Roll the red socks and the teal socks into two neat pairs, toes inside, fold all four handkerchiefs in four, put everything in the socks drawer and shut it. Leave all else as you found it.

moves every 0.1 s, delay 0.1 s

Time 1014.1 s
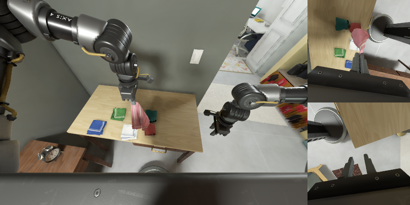C552 R584646308500600500527500596032e637551296 L474604329499600500491500400002e417512321 E500552

B500500448
B500500454
R499500501 L499500500 B500500462
B500500471
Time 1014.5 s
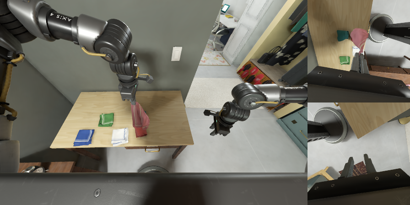C552 R584646309500600500527500596032e636551298 L474603329499600500491500400002e416512320 E500552

L498500500 B500500479
B500500487
R498499500500499500500 B502500496
L498500500 B511500500
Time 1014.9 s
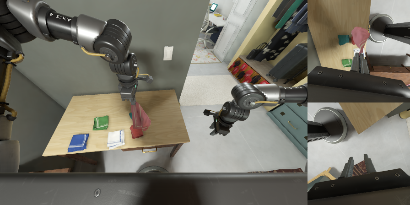C552 R584646309500600500526500596032e637551296 L474603329499600500491500400002e417512321 E500552

B525500501
B539500501
B549500501
B554500500
